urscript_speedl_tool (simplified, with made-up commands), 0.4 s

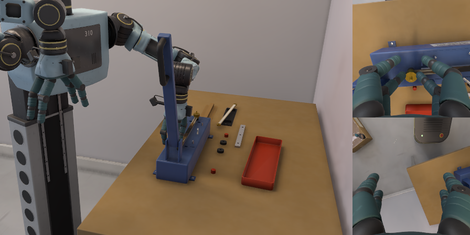R -270 336 854, 0 100 0, 57 0 82, 112, tips 19 -66 131, 19 66 131, -19 66 131, -19 -66 131. L 7 537 1118, -7 100 3, 35 0 94, 35, tips 19 26 131, 19 -26 131, -19 -18 134, -19 17 133. Base. Camera 640, 1 38 92, 100 -3 0

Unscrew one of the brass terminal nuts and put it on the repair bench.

right: speedl(in_tool([-0.001, 0.001, 0.000, 0.00, 0.00, 0.00]), a=5)
right: rq_move(0)
right: set_thumb([0.000, 0.000, 0.000])
right: set_index([0.000, 0.000, 0.000])
right: set_middle([0.000, 0.000, 0.000])
right: set_ring([0.000, 0.000, 0.000])
left: speedl(in_tool([-0.010, 0.024, 0.002, -0.11, 0.00, 1.44]), a=5)
left: rq_move(160)
left: set_thumb([0.000, 0.005, 0.000])
left: set_index([0.000, -0.006, 0.000])
left: set_middle([0.000, -0.016, 0.003])
left: set_ring([0.000, 0.018, 0.003])
set_base([0.000, 0.000, 0.000])
